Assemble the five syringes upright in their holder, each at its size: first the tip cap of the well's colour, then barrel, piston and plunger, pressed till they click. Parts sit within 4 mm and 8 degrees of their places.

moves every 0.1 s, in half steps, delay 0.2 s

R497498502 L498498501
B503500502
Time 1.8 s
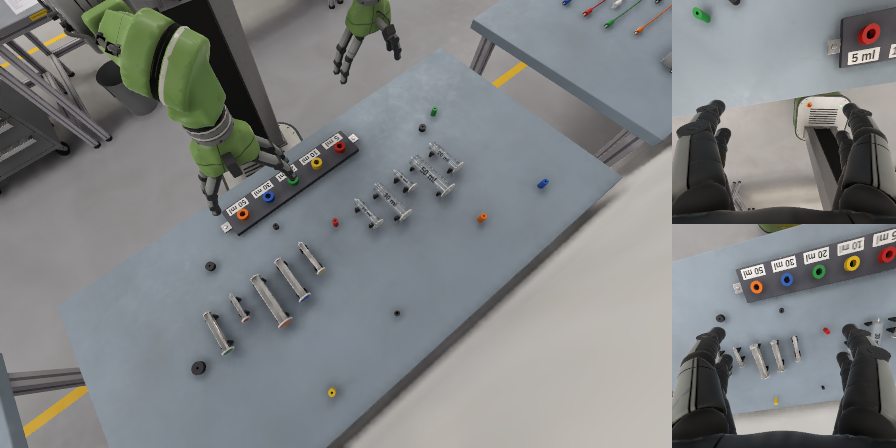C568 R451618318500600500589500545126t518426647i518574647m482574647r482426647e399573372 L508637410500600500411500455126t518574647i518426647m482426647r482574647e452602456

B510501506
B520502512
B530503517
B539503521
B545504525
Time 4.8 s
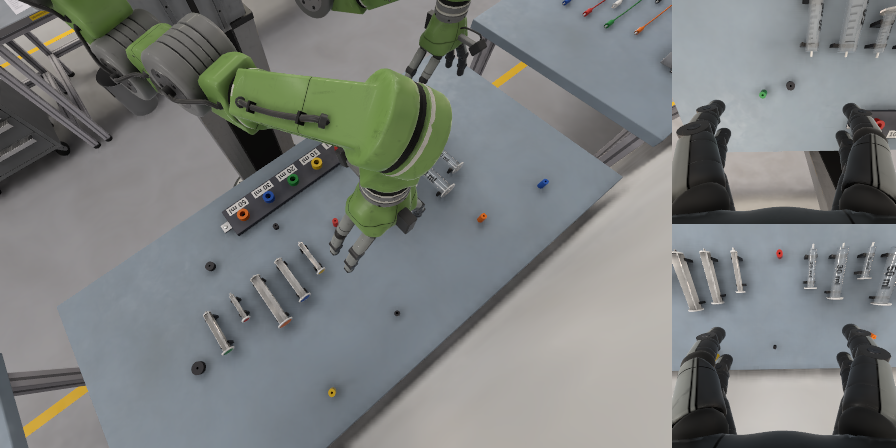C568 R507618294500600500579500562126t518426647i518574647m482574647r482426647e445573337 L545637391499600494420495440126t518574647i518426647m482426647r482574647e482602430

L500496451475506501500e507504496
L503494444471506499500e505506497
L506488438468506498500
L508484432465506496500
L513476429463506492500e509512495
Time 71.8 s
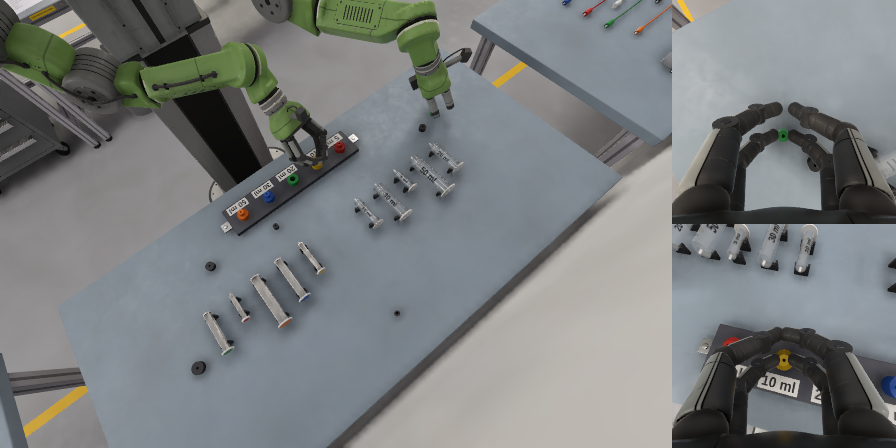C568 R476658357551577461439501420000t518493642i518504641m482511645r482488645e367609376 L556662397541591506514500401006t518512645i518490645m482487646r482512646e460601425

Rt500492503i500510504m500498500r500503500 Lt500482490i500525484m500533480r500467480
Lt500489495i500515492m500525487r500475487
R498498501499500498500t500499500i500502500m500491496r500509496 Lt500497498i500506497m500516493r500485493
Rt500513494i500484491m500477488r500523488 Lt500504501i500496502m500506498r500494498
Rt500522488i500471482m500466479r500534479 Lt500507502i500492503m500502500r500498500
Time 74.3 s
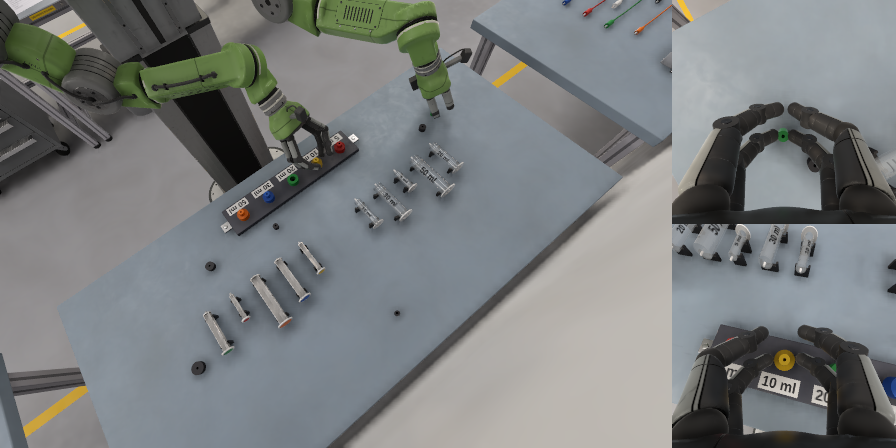C568 R476658357552576461439501420032t518476646i518524647m482522646r482478646e367610376 L556662397541591506514500401006t518513645i518490644m482487646r482512646e460601425

Re500502500 L462468427502528508500t500479489i500528483m500533480r500467480e501478483
R493486497e500488500 L453474412505534511500t500488494i500517490m500529484r500472484e502486487
R491468494501500502500t500501501i500499500 L450478406505536511500t500495498i500508496m500520491r500481491
R479464473502504503500 L445484410504534510500t500502501i500499501m500510496r500490496
R460470447506508506500i500498500 L435486418504532510500t500508503i500490504m500502500r500498500
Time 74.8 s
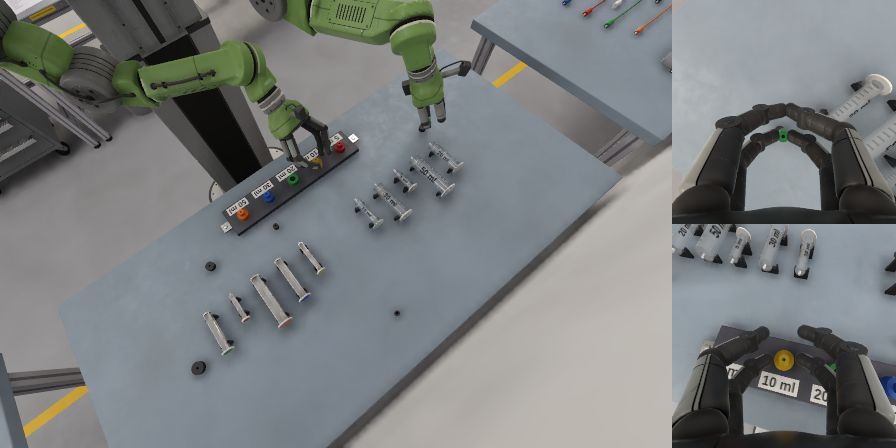C568 R476656356552576461439501420030t518477646i518523647m482521647r482478647e366609376 L548655380537593500491503400000t518507642i518496641m482488645r482511645e460598422

R447476429507510507500t500501500i500499500 L424488425502530511500t500507502m500502499r500498499
R444482424508512509500 L414492433502528511500t500499499i500501500m500510496r500490496
R444486424508512509500 L410496440502526508500t500486493i500518490m500523488r500477488
R444488424508512509500 L407498447501524506500t500478489i500530482m500534480r500467480
R446486423506512510500 L403502456501522506500t500484491i500523485m500533480
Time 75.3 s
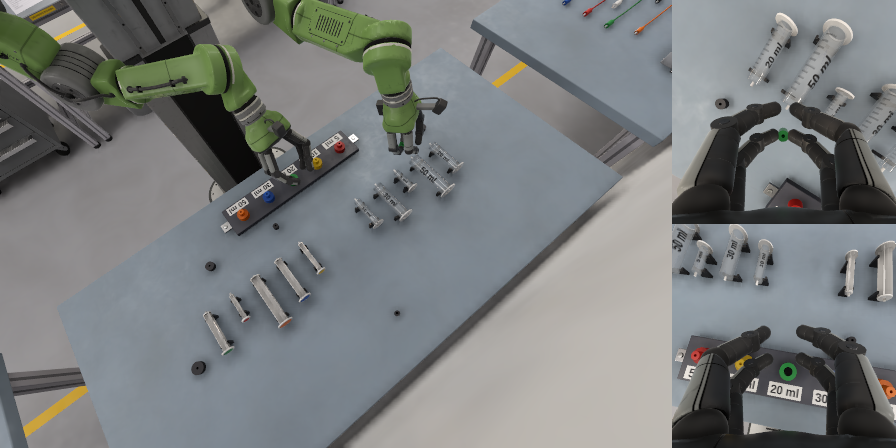C568 R466650342545581462434501425028t518478647i518522647m482521647r482478647e361606375 L531653360528596495465505406008t518513645i518489645m482487646r482512646e457596417

R449486424506514510500 L399506461502520508500t500492496i500513493m500524487r500476487
R449488424506514510500 L399506466502518508500t500499500i500503499m500515494r500485494
R451490420508512509500 L397506467502520508500t500506502i500494503m500505498r500495498
R458494427508510509500 L398504471502522508500t500508503i500491504m500502500r500498500
R467496443505510509500 L396502475501524509500t500506502m500502499
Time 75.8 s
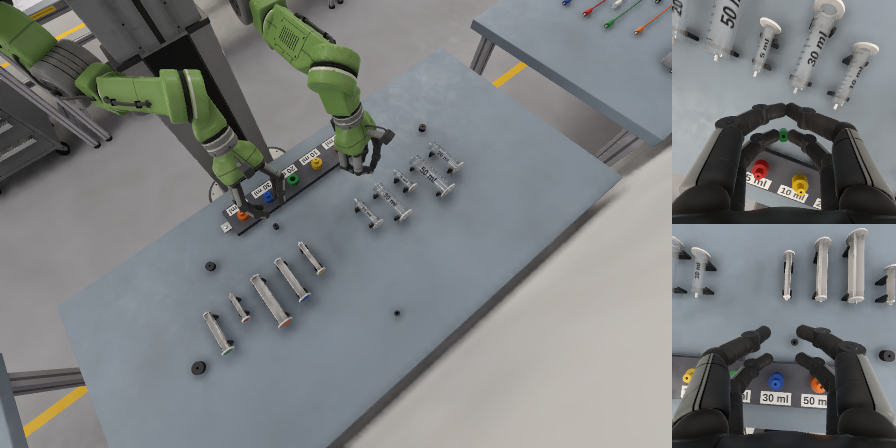C568 R452647321534587464426501432028t518478647i518522647m482521647r482478647e360603375 L505654348522597492447505415000t518507642i518496641m482488645r482511645e449596417

R479498461501508506500 L396502486502526511500t500493496i500509495m500517492r500483492
R487496475 L397500497504532510500t500481491i500525486m500529484r500470483
R493496488501502502500 L407498505504530510500t500479489i500528482m500533480r500467479
R496498498 L423498508502522508500t500488494i500517490m500528484r500472484
L444498504501512506500t500495498i500508496m500519491r500480490
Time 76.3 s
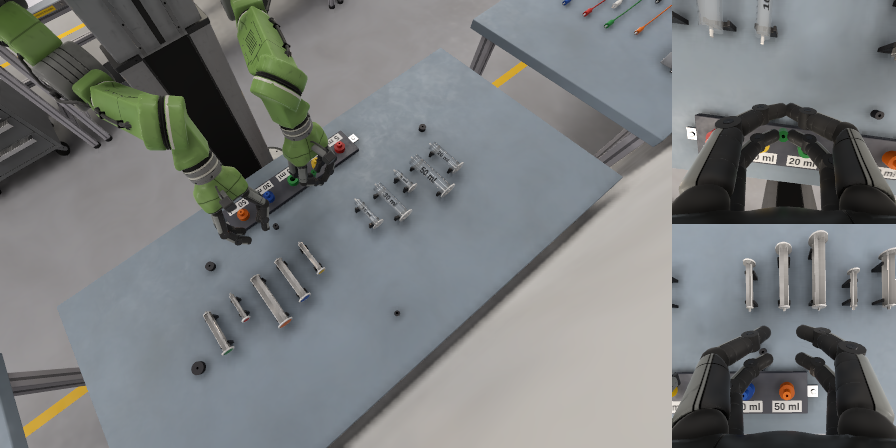C568 R444646307526590466422500438028t518478647i518522647m482521647r482478647e364602371 L474655343512599490426502433000t518507642i518496641m482488645r482511645e442597421

L462500500t500502501i500499501m500510496r500490496
L476500498t500508503i500490504m500502500r500498500
L486500499
Lt500499500i500501500m500510496r500490496
L497498502t500486494i500518491m500523488r500477488
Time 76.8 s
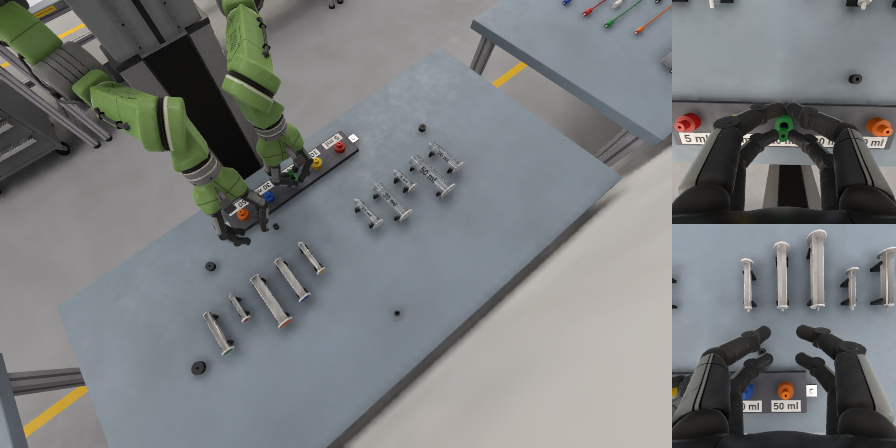C568 R443646307526591467421500438028t518478647i518522647m482521647r482478647e365602371 L462655343508599491421501439004t518512644i518491644m482487646r482512646e439597424

Lt500478488i500530482m500534479r500466479
Lt500483490i500523485m500533480
Lt500491495i500513493m500524488r500476487
Lt500498499i500503499m500515494r500485493
Lt500505502i500493503m500505498r500495498
Lt500507503i500490504m500502500r500498500
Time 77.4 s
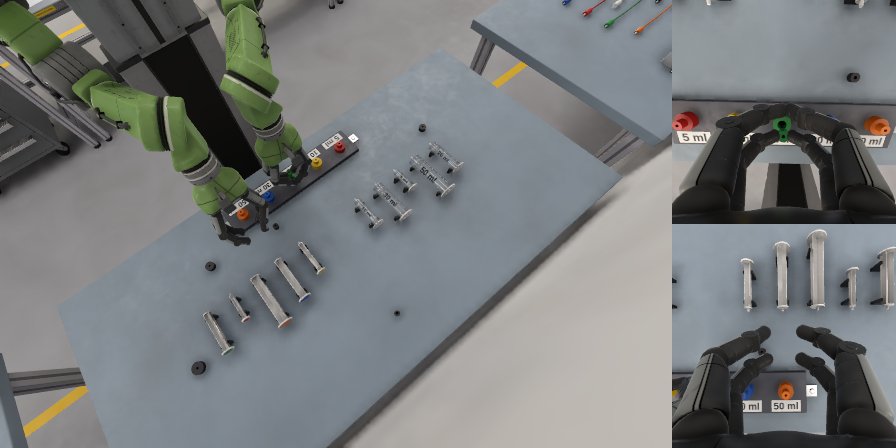C568 R443646307526591467421500438028t518478647i518522647m482521647r482478647e365602371 L462654343508599491421500439000t518507642i518497641m482488645r482511645e439597424

Lt500506502i500492503m500502499
Lt500493497i500510496m500517493r500483493
L499500503t500482491i500525486m500529484r500470483
R499498503 Lt500479489i500528482m500533480r500467479
Lt500488493i500517489m500528484r500471483
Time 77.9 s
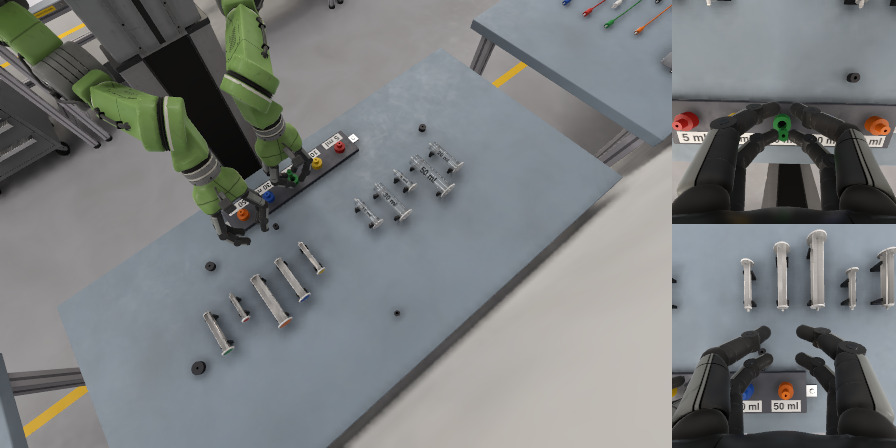C568 R443646307526591467421500438028t518478647i518522647m482521647r482478647e365602371 L462655343508599491421500439009t518514645i518488645m482487646r482513646e439597424

Lt500495497i500508496m500520490r500481490
L499500503t500502501i500498501m500510496r500490496
Lt500508503i500490504m500502499r500498499
hold
Rm500501500r500499500 Lt500499499i500502499m500511495r500489495
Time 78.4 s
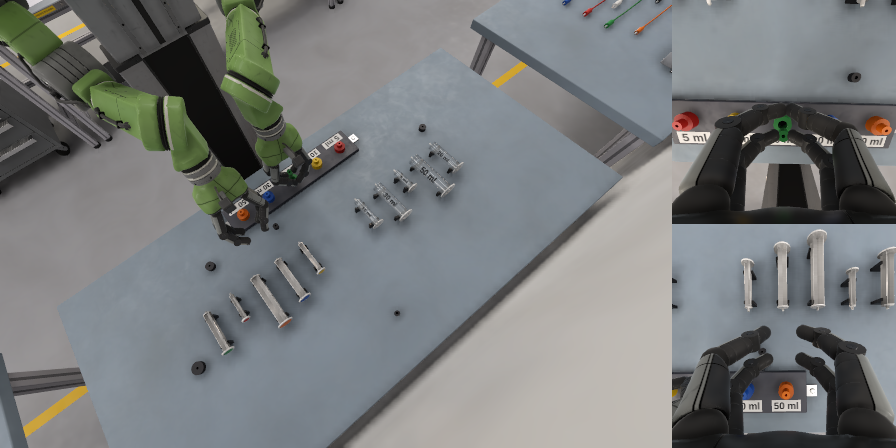C568 R443646307526591467421500438028t518478647i518522647m482521647r482478647e365602371 L462655343508599491421500439000t518509643i518495642m482488646r482512646e439597424

Rt500491502i500509502m500509502r500491502 Lt500485493i500520490m500525488r500476487
Rt500478504i500526504m500526504r500474504 Lt500478489i500529482m500533480r500467480
Rt500461502i500538502m500538502r500462502 Lt500484491i500522486m500532481
Rt500461498i500539498m500539498r500458497 Lt500486492i500520487
Rt500472496i500529496m500529496
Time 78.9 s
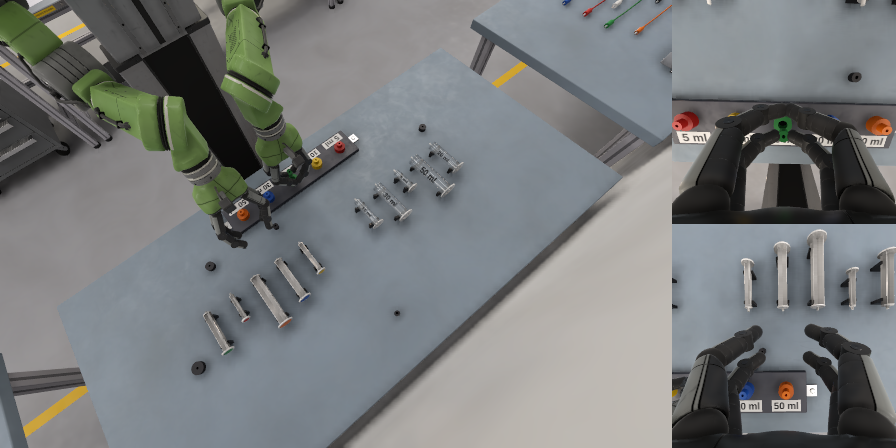C568 R443646307526591467421500438060t518462650i518538651m482538650r482462651e365602371 L462655343508599491421500439000t518507642i518496641m482489645r482511645e439597424

Rt500486496 Lt500487492i500519487
Rt500494498i500507498m500507498 Lt500488492
Li500518488
Lt500489492i500516489m500531482r500469482
Rr500499500 Lt500496497i500508495m500523489r500477489
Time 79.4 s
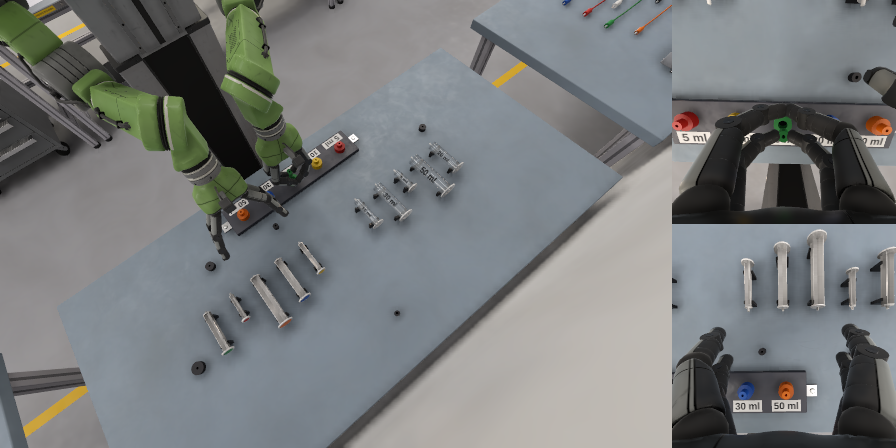C568 R443646307526591467421500438126t518426646i518574647m482573647r482427647e365602371 L462655343508599491421500439000t518507642i518497640m482488645r482511645e439597424

Lt500502500i500498500m500514494r500486494
Lt500509503i500489505m500504499r500496499
Lt500510504i500487506m500502500r500498500
Lt500500501i500499501m500511496r500489496
Lt500486494i500519490m500524488r500475487
Lt500477488i500530481m500533479r500466479
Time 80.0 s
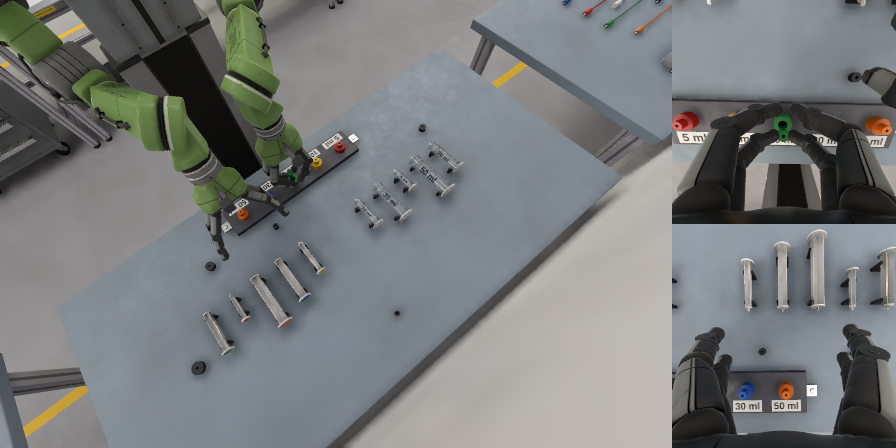C568 R443646307526591467421500438126t518426646i518574647m482574647r482426647e365602371 L462655343508599491421500439011t518515644i518488644m482487646r482513646e439597424

Rt500502500i500499500m500499500r500501500 Lt500483491i500523486m500532480
Rt500508500i500493500m500493500r500507500 L503504501t500490496i500514493m500527485r500473485
Rt500513500i500488500m500488500r500512500 L506510499t500497499i500505499m500518492r500481491
Rt500512501i500489500m500489500r500511500 L503512498t500504502i500496503m500509497r500491497
Rt500508500i500490499m500489499r500510499 L502510499t500508503i500489504m500501499r500498499
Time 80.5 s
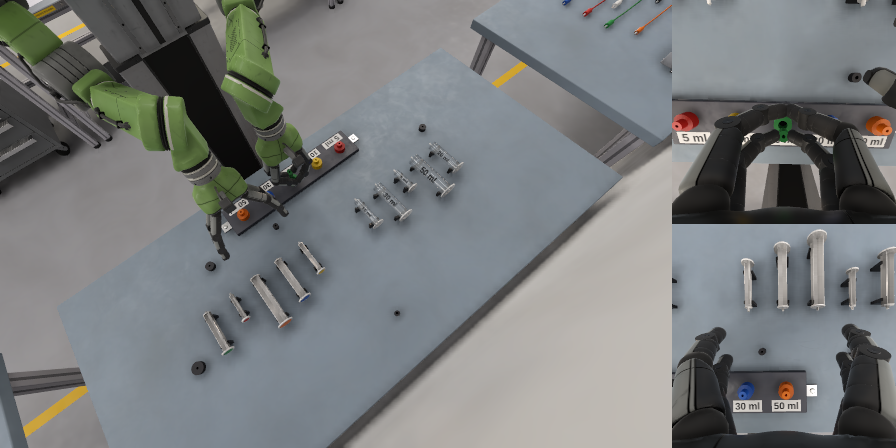C568 R443646307526591467421500438126t518427646i518573647m482573647r482427647e365602371 L462655343508599491421500439000t518507641i518497640m482489645r482511645e439597424

Rt500505500i500496500m500496500r500504500 L500506500i500490504m500502499
Rt500504500i500496500m500496500r500504500 L502504499t500498499i500502499m500511495r500489495
Rt500497501i500494501m500493501r500506501 Lt500485494i500520490m500525488r500476488
Rt500494500i500500499m500499500r500500499 L502500499497500499500t500478489i500530482m500533480r500467480
Rt500502500i500498500m500499500r500502500 L499500503490500492500t500484492i500522487m500532482r500468481
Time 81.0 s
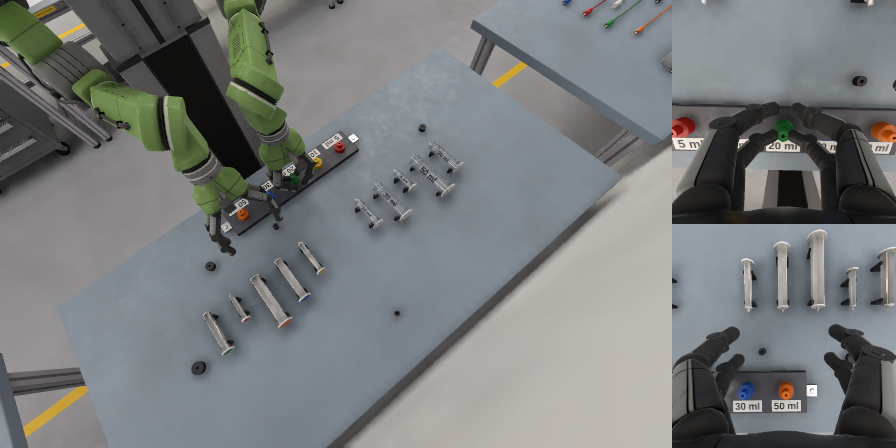C568 R444646307526591467421500438100t518443647i518558647m482558647r482442647e365602371 L463658342508599491421500439011t518514644i518488645m482487646r482512646e440598423

Rt500508500i500492500m500492500r500508500 L495502508483500487500t500493496i500511494m500523489r500477488
Rt500502500i500499500m500501500r500501500 L493502511478502483500t500499500i500502500m500514495r500486494
R499498503t500501500 L491502512474500481500t500507503i500492504m500504499r500496499
Rm500504500 L491504512477500481500t500508503i500490504m500502500r500498500
L493506511482500485500t500505502i500493503m500504499r500496499
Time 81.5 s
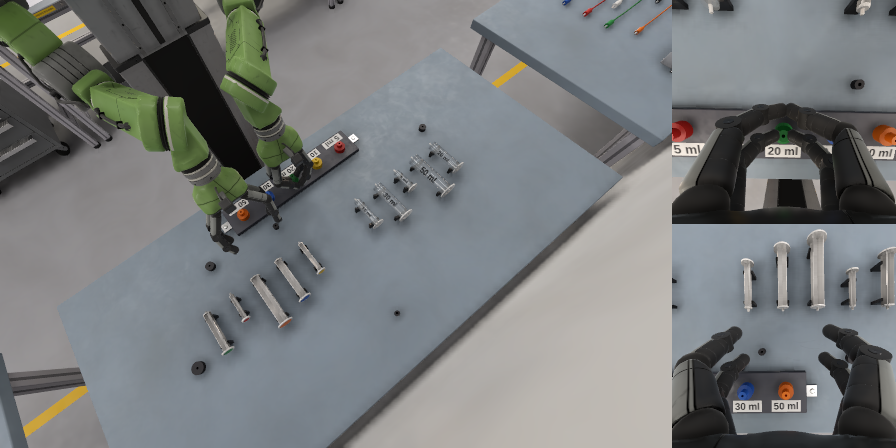C568 R443646307526591467421500438090t518445647i518551647m482551647r482449647e365602371 L463658342514597482421500439000t518507642i518496641m482488645r482511645e438600431

L496504505488500491500t500491496i500511494m500518492r500482491
Lt500480489i500527484m500530482r500469482
Lt500480489i500528483m500533480r500467480
Lt500489494i500516491m500527485r500472485
Lt500496498i500507497m500518491r500481491
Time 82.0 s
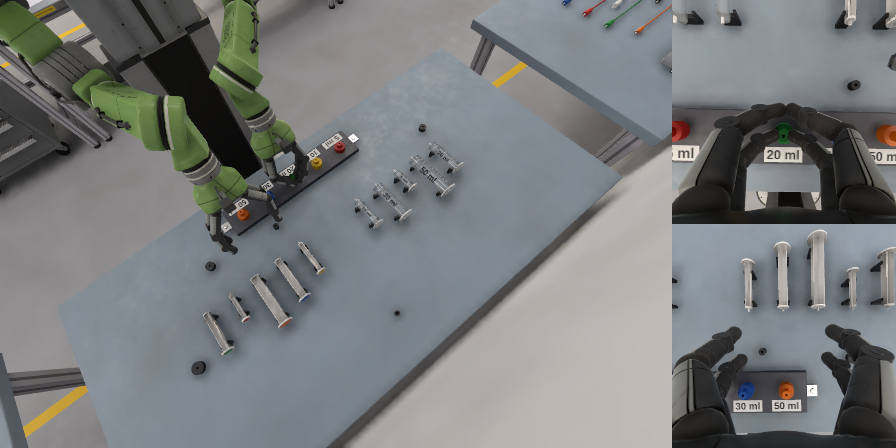C568 R444646307526591467421500438094t518445647i518554647m482554647r482446647e365602371 L462659344526591467421500439000t518508643i518495642m482488646r482512645e436602441

Lt500503501i500497502m500509497r500491497
Lt500508503i500490505m500501500r500498500
Li500490504
Lt500497499i500503498m500512495r500487495
Lt500484492i500521488m500526486r500474486
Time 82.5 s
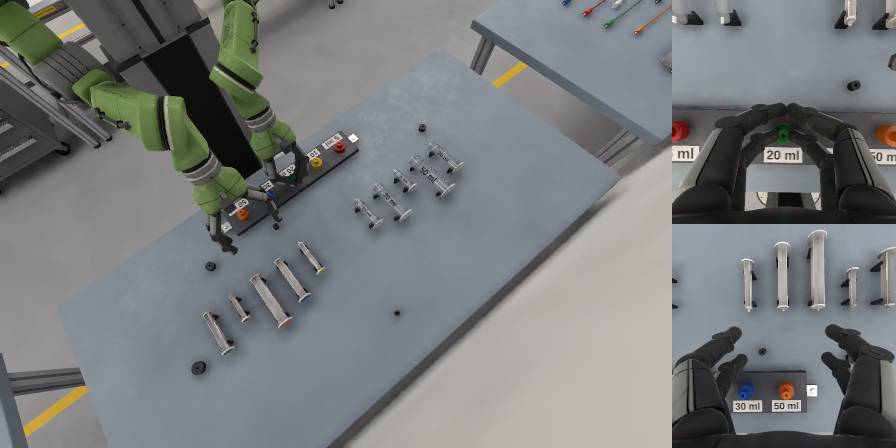C568 R444646307526591467421500438094t518445647i518554647m482554647r482446647e365602371 L462659344526591467421500439001t518511643i518493643m482487646r482512646e436602441

Lt500478488i500529481m500533479r500467479
Lt500485492i500520488m500531482r500469481
Lt500493497i500510495m500522489r500478489
Lt500500501i500501500m500513495r500487494
Lt500507503i500491504m500503499r500497499
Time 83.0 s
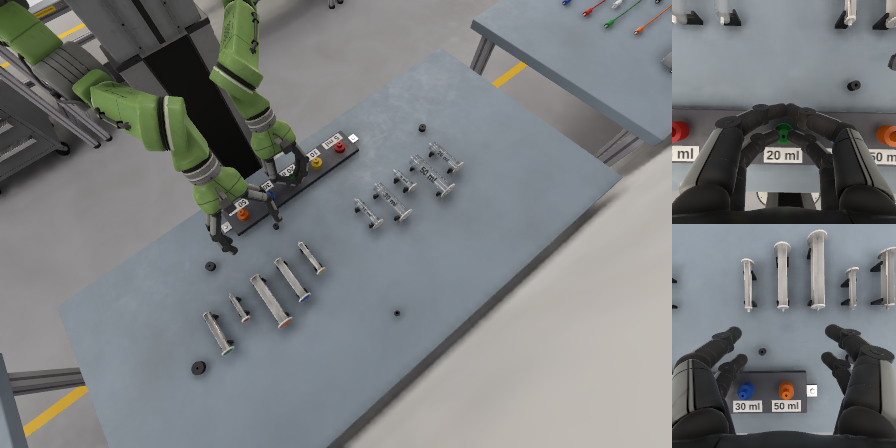C568 R444646307526591467421500438094t518445647i518554647m482554647r482446647e365602371 L462659344526591467421500439000t518507642i518497640m482488645r482511645e436602441

Lt500507502i500490504m500502499r500498499
Lt500502501i500497502m500507498r500493498
Lt500489495i500515493m500520490r500479490
Lt500479489i500529483m500532481r500468481
Rt500503500i500498500m500499500r500502500 Lt500482490i500526484m500532481r500467480
